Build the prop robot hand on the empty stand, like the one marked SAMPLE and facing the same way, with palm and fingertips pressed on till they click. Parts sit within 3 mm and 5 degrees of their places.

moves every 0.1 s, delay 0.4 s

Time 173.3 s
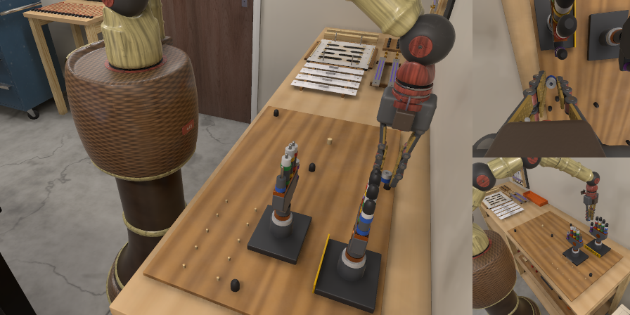C535 R579613403501600500410501544020e501497458

R443483490500504501500
R441487490500504501500
R443490489500504501500
R447497492501503501500
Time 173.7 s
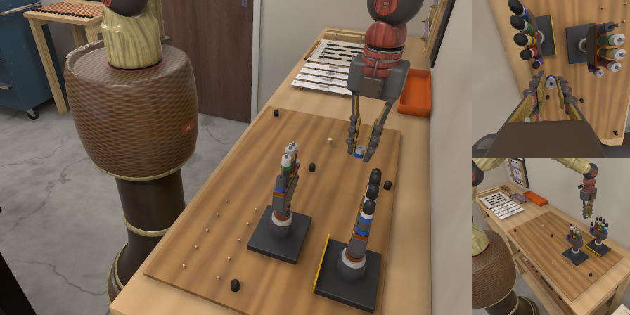C535 R561598402501600500413501550020e487480461

R456504495501502501500
R470509500
R483510503500501501500
R493505504
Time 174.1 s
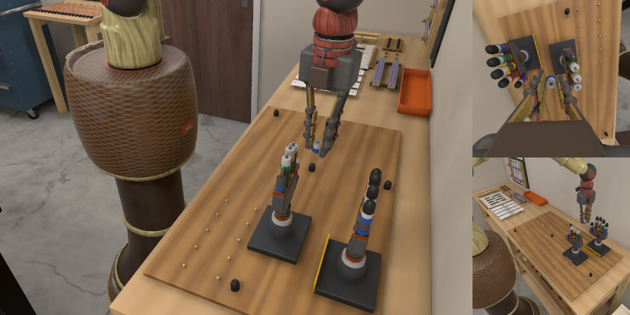C535 R537593397501600500416501555020e473470462

R498501503
R499498502499500500500
R499498501
hold
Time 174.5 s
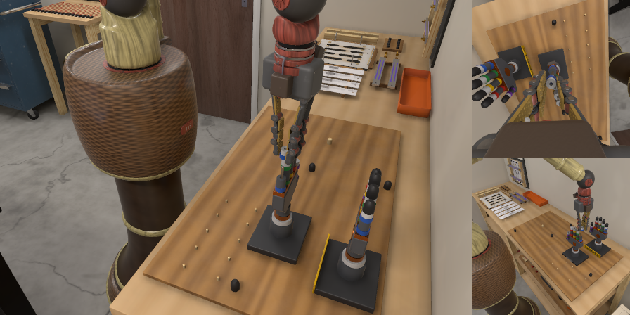C535 R524597396501600501417500556020e467468461

R499499501
R500504502
R500508502
R500509502
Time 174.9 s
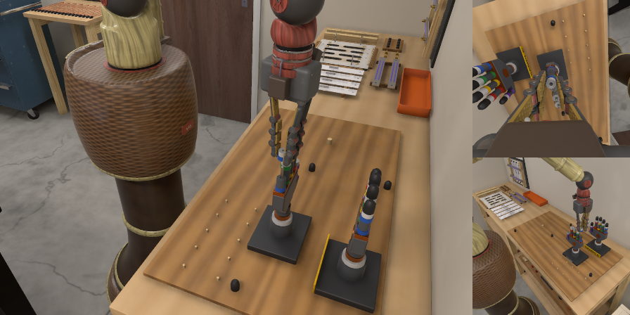C535 R524597396500600500417500557020e467468461

R499507502
R499505502
R499504502
R500504501
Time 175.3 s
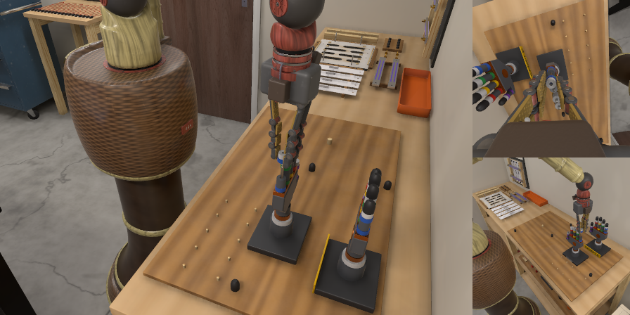C535 R524599396500600500418500557020e468469461

R500505501
hold
R499500502
hold
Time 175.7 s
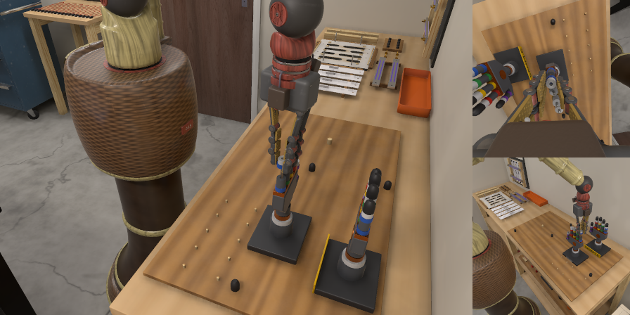C535 R524602396500600500418500557020e468470460

hold
hold
hold
R500505501
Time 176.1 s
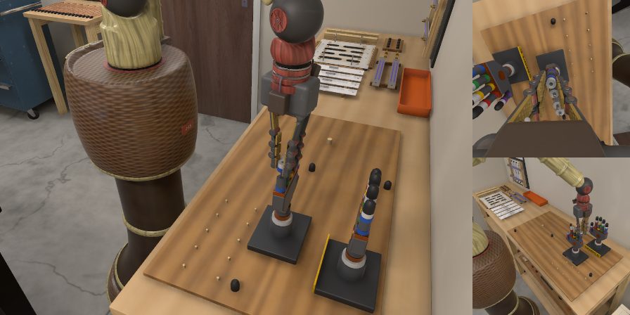C535 R524604396500600500418500557020e469471459

R500511501
R499513501
R499508501500500500512
R499504502
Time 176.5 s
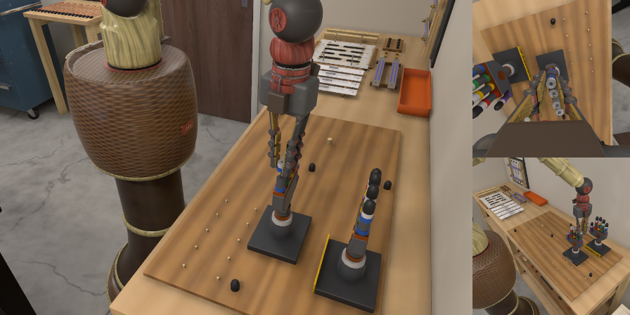C535 R524604396500600500418500557020e469471459

hold
hold
hold
R499498501
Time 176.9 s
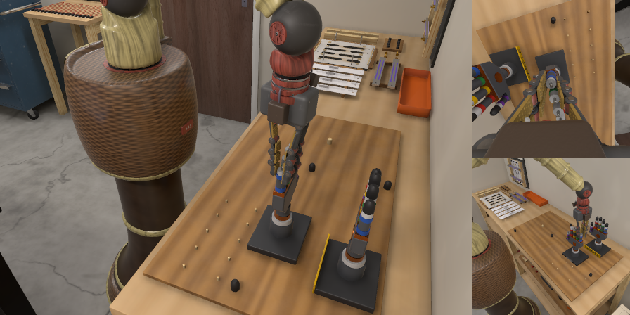C535 R524609396500600500418500557020e470473457

hold
hold
hold
hold
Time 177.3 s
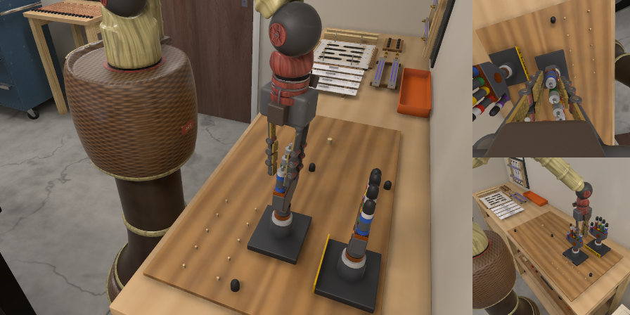C535 R524610396500600500418500557032e471474457

hold
hold
R500498502
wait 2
R499498502
hold
R499497502
R499488502
R498477500
R493468494500498500500
R486468485500496500500
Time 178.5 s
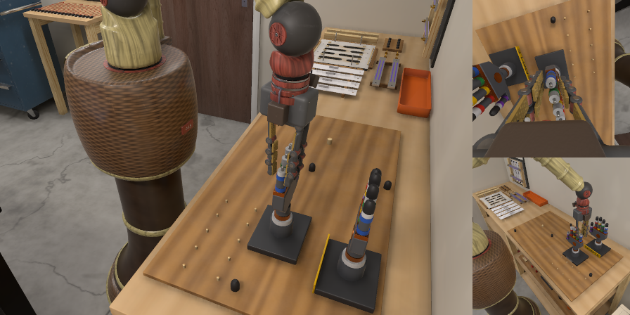C535 R524609396500600500418500557032e471474457

R477485474500492500500
R471508467500489500500
R469527465500486500500
R472534466500484500500
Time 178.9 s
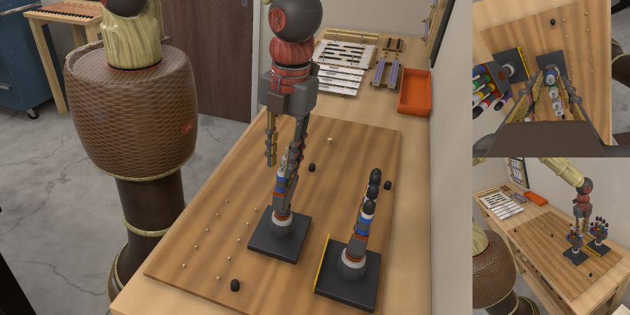C535 R523602395500600500417500556032e468470459

R474540473500482500500
R478543478499482500500
R482547483498482500500
R486549486498482500500
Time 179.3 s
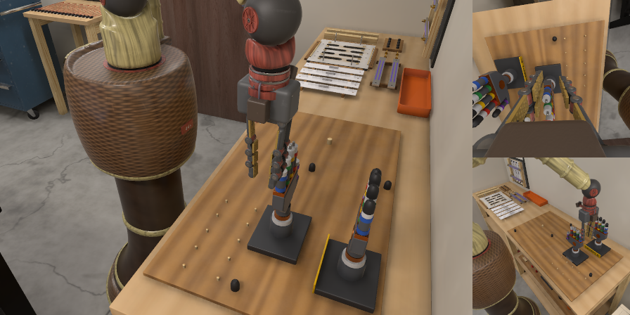C535 R513603383501600500410500543032e464473452

R489552490499482500500
R492552493499484500500
R495548496499487500500
R497541499499490500500
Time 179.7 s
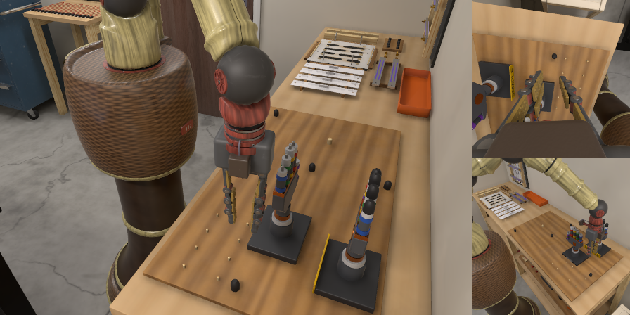C535 R504621372501600501402500520032e464484441

R499529500498494500500
R499518502499497500500
R500507502499498499500
hold
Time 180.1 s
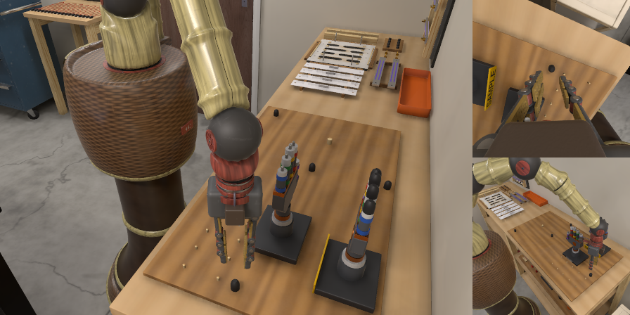C535 R500642368500600501400500497032e466498432

hold
hold
hold
hold
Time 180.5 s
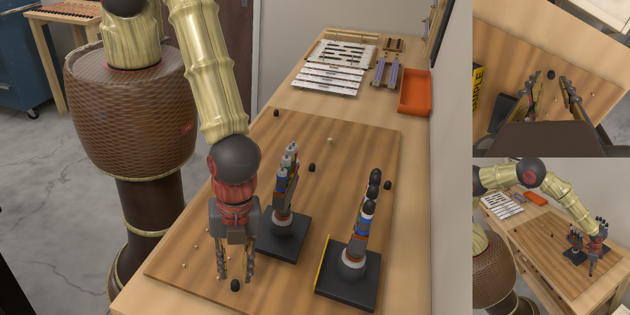C535 R500651367500600500400500491032e467504429

R500498501
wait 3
R500506501
R500514501
R499521502
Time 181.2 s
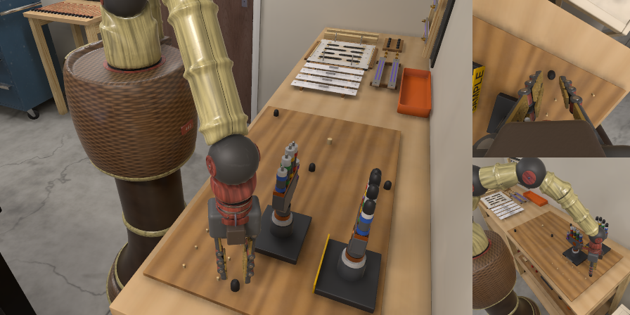C535 R500652367501600500400501491032e467504429

R499520501
R499515501
R500508501
R500503502
hold
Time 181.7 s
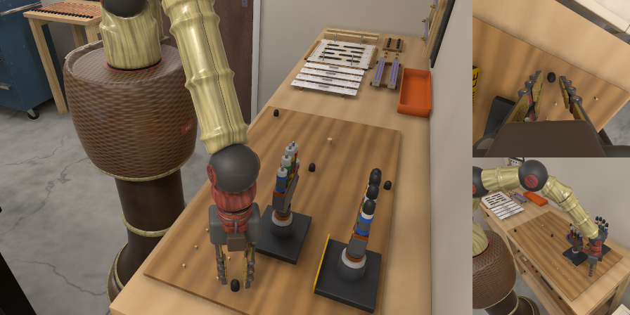C535 R501657367501600500400501491032e468508428

hold
R499498501500500500482
hold
hold
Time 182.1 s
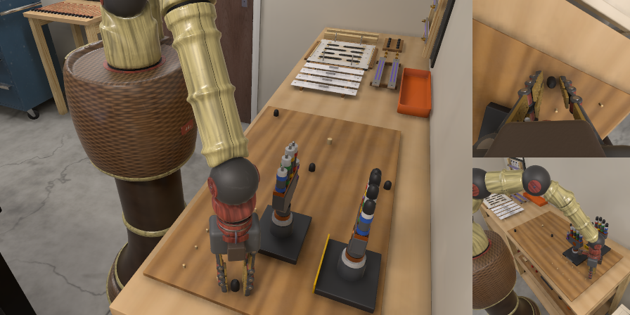C535 R501662367501600500400501491032e469512426

hold
hold
hold
hold
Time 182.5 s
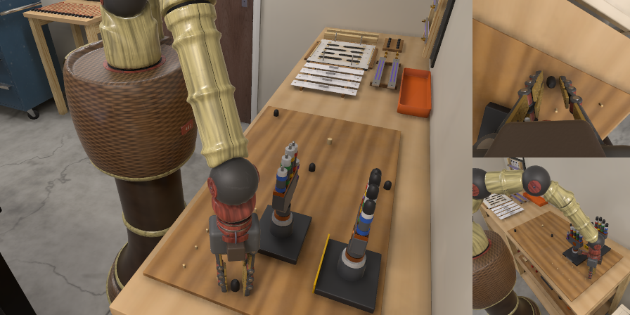C535 R500662367500600500400500491032e469512426

hold
hold
hold
R500487501
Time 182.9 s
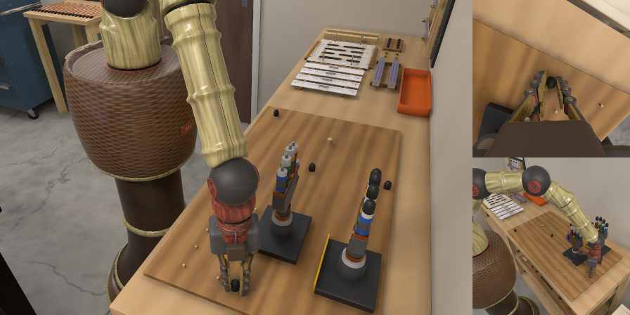C535 R500662367500600500400501491018e469512426

R500474501
R500460501
R499453503
R499446502
R500444502
R503446508
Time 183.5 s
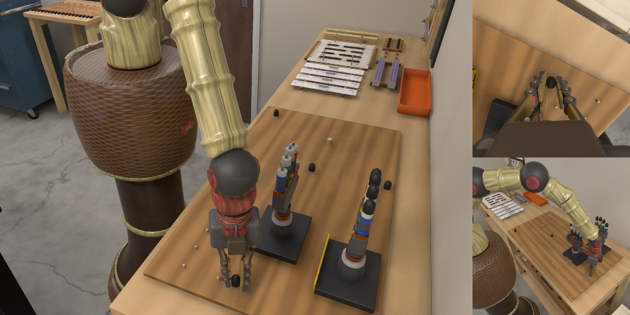C535 R501656367501600500400501491018e468509427

R506448515501501501500
R510450523500502501500
R513451528500503500500
R515454532501503500500
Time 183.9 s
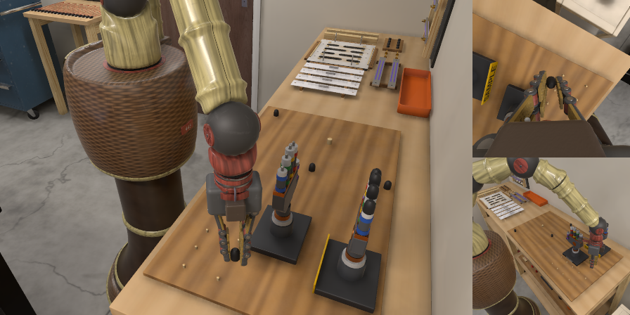C535 R501635368501600499400501491018e465494434

R516455533501503500500
R517458534501504500500
R519459535501505500500
R521463538501505500500
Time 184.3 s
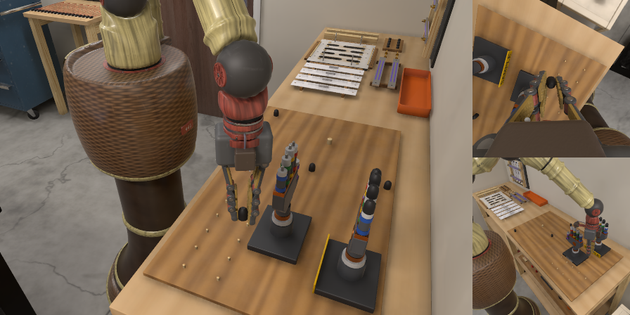C535 R505615377501600499400501494018e463480445

R524466540501504500500
R527474542501504500500
R530481543501504500500
R531494544501504500500
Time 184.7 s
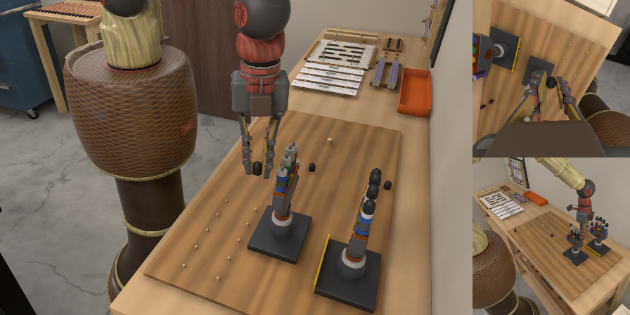C535 R512599391501600499400501499018e462468458

R532505543501504500500
R529520539501504499500
R524531532500503499500
R513538519500503499500
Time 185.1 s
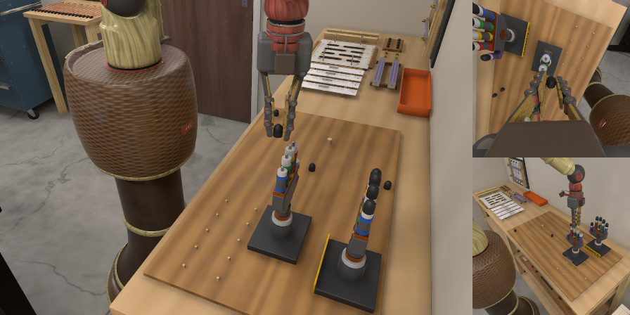C535 R523590408500600499400500505018e463462469

R504537508
R499528500
R497518499
R498507499
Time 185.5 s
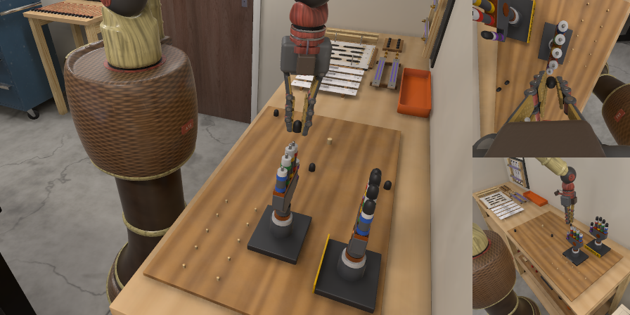C535 R534599422500600499400500510018e469464474

hold
R499499501
hold
hold
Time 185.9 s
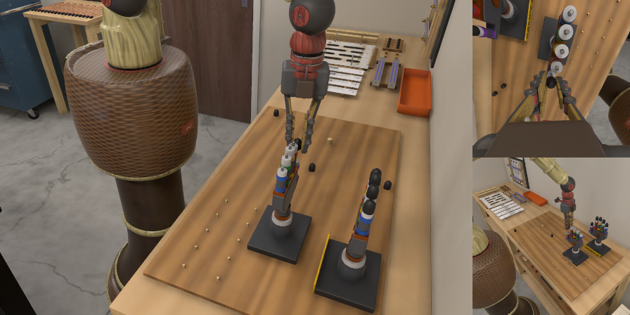C535 R535610423501600500401501511018e474469471

hold
hold
R498498499
hold
hold
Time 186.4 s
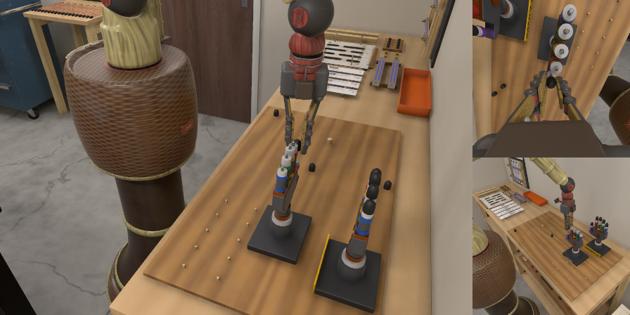C535 R535610423501600500401501511018e475469471

R499499501
hold
R499502501500500500490
R499506501
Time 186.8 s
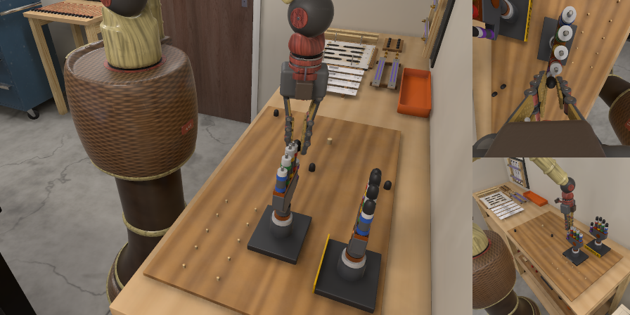C535 R534610422501600500401501511018e474469471

R499509501
R499509501
R499507501
R499505501
R499503500
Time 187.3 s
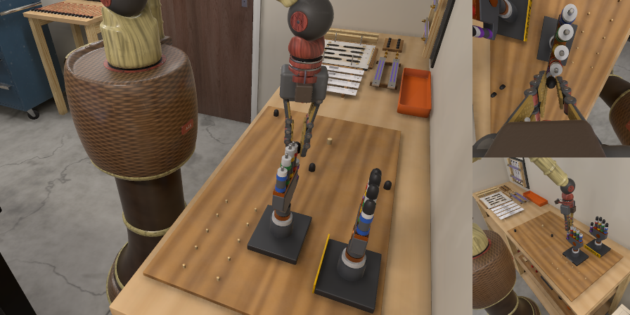C535 R534612423500600500401501511018e475470470

R499504500
R499504501
hold
hold
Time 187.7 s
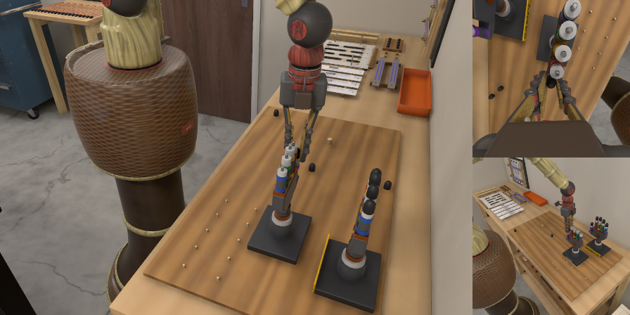C535 R535616423501600500401501511017e477472469

R499506501
R499510501
R499511501
R499513501
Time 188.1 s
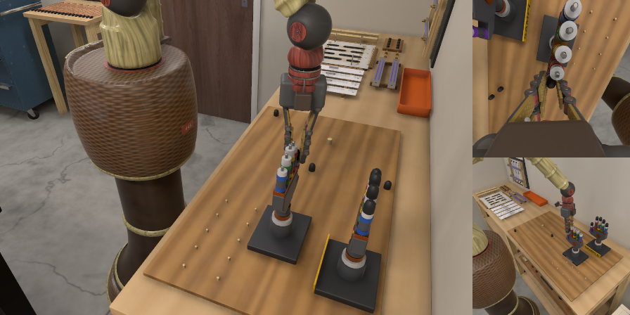C535 R535616422501600499401501511017e477473469

hold
hold
hold
R499506501
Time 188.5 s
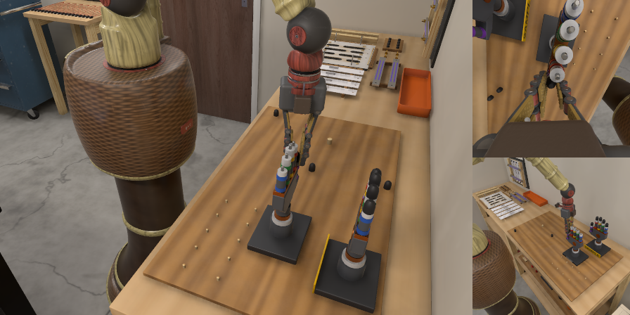C535 R535618422501600500401501511017e478474468

R499502501
R499500501
R499498501
hold
R499497501
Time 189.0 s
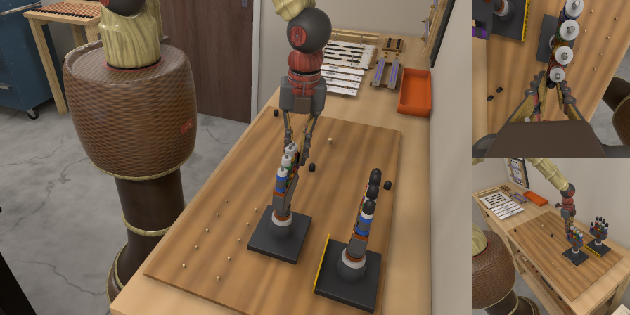C535 R535618422500600500401501511017e478474468

hold
hold
R499497501500500500512
hold
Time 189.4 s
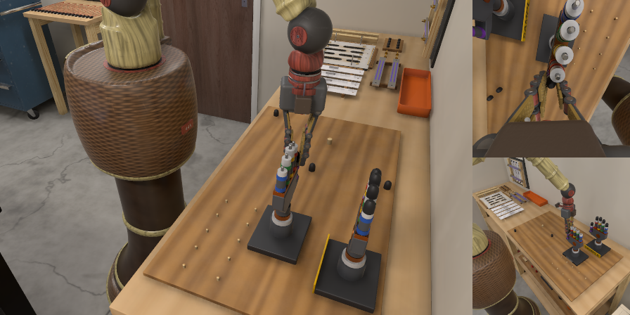C535 R535618422500600500401500511017e478474468

hold
hold
hold
hold
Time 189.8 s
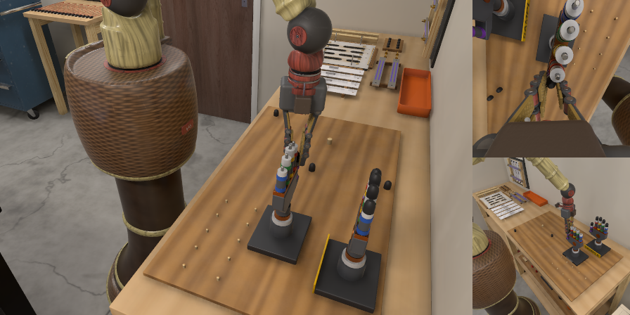C535 R535618422500600500401500511017e478473468

hold
hold
R499488501
R500475501
R504461502
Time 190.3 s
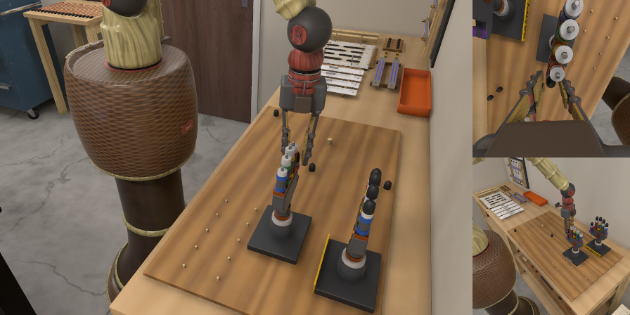C535 R535618422500600500401500511029e477473468

R510458506500501500505
R527472511500502500500
R543492516500503500500
R551511519501503501500
R551520519501503500500
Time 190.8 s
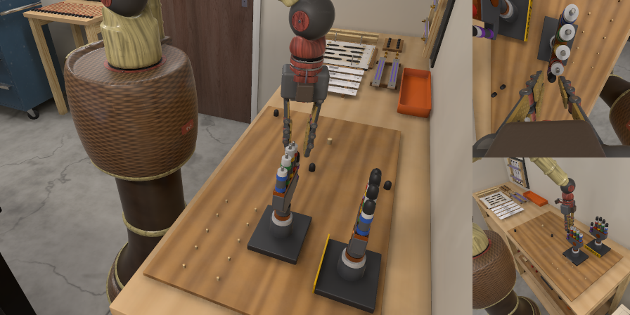C535 R535609423500600500401500511029e474469471

R547525519500504499500
R544525518500504499500
R542526518500504499500
R542529517500504499500
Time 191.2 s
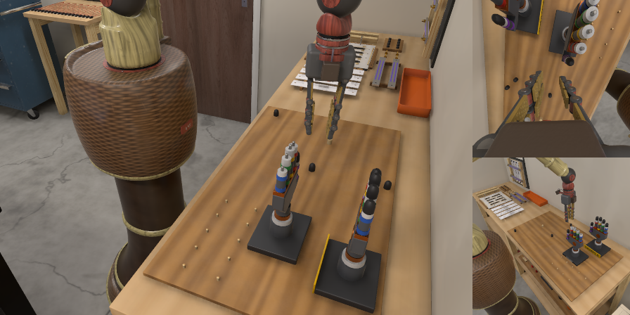C535 R550604428500600500401500515034e481471474

R543531516500505499500
R543532516500505499500
R542534515500504498500
R540535515500504498500
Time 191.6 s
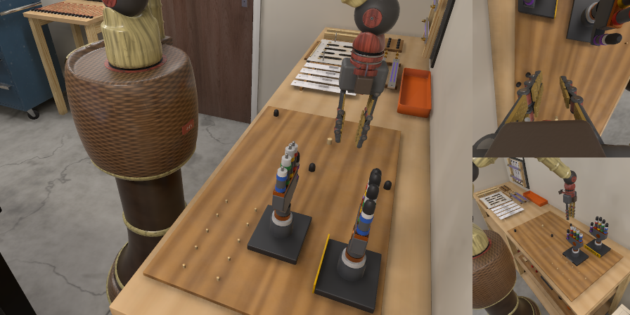C535 R570615436499600500402499520034e495482475

R538535515500504498500
R536536514500504499500
R531536512
R524533509500502498500
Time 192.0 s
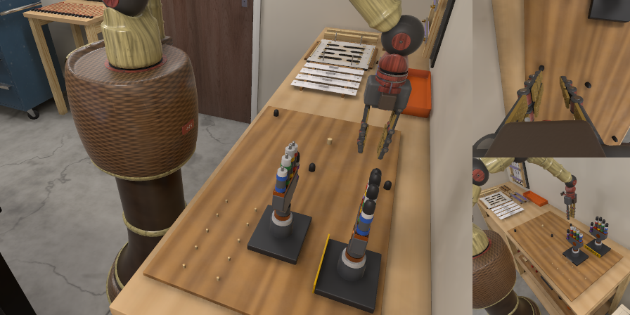C535 R588628443499600500404499526034e509498476

R514525505
R506516502
R500507500
hold
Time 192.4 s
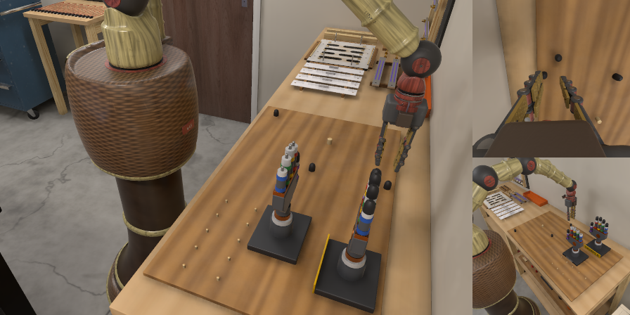C535 R603643449499600500405499531034e520517478

hold
R499498499
R499500499
R499506499
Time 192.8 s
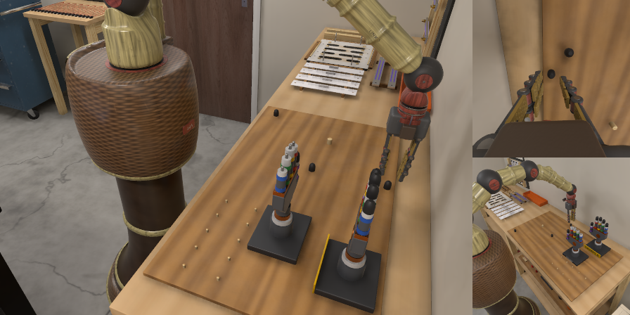C535 R608651451500600500405500532034e523525479

R498514499
R498519499
R498520500
R498515500
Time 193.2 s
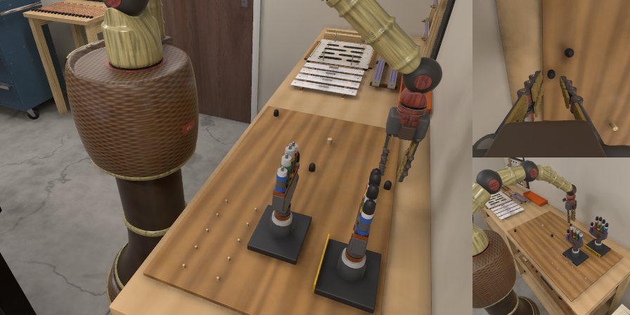C535 R608652451500600500405500532034e523525479

R497510500
R499503499499500500500
R498500500
hold
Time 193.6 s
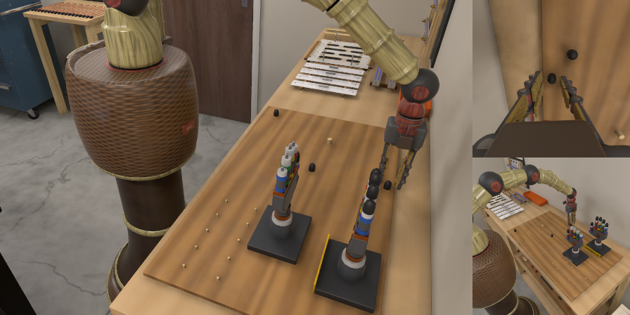C535 R608659450500600500405500532034e524531478

R498498500500500500481
hold
hold
hold
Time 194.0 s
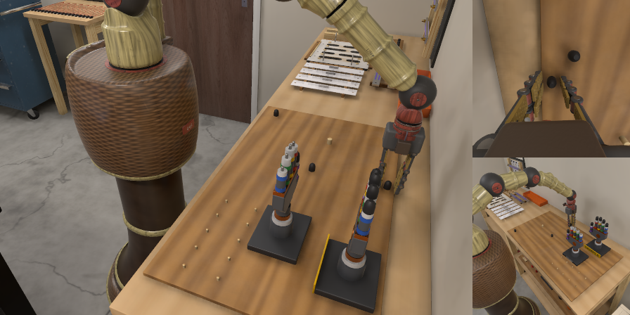C535 R608662450500600500405500532034e525534478

hold
hold
hold
hold
hold
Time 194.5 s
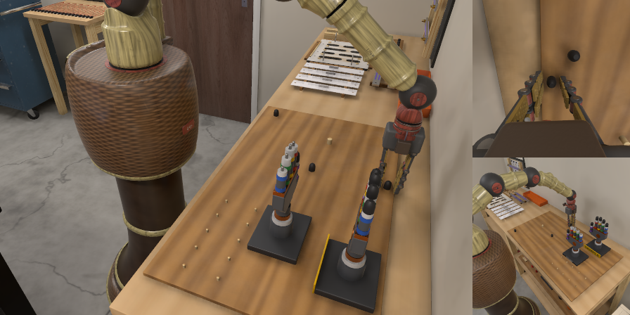C535 R608662450500600500405500532030e525534478

hold
hold
hold
R497497500
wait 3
R497488498
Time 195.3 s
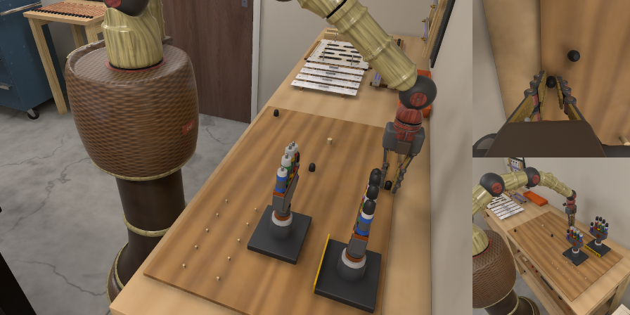C535 R608662450500600500405500532018e525534478

R493476497
R485463492
R476459489500501500500
R471455485
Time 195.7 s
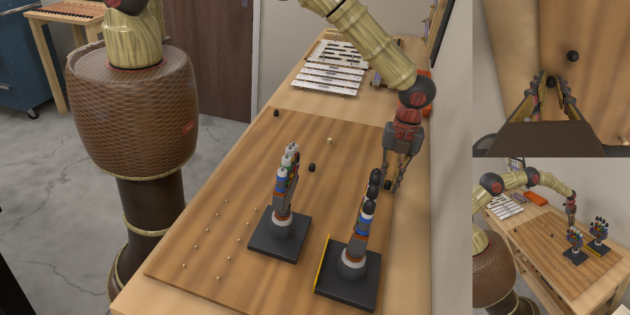C535 R608662450500600500405500532018e525533478

R468455484
R467455483
R466456483501501501500
R465457482
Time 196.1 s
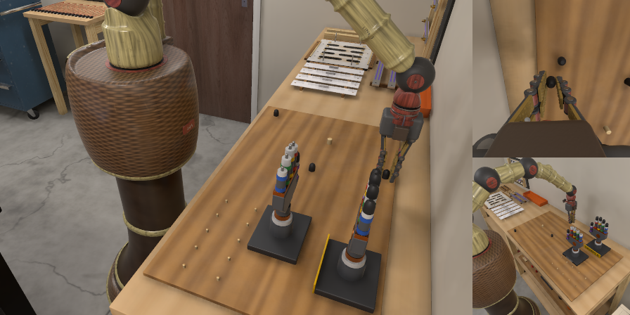C535 R601648447500600499406501533018e521520477

R464458482500502501500
R463458482
R463459482500501501500
R462460480500501501500
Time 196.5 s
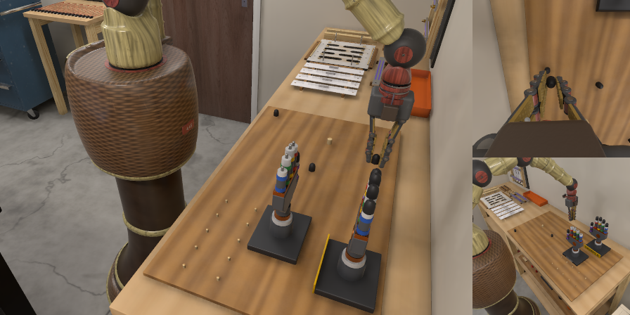C535 R588631440501600500406501534018e511501475

R461461480
R460462479500501501500
R459464479
R457467478500501501500
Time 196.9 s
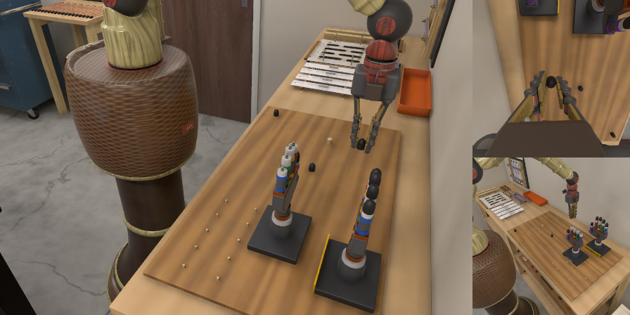C535 R574614433501600499406501535018e498486473

R455471478500502501500
R453477476
R452483476
R455490477
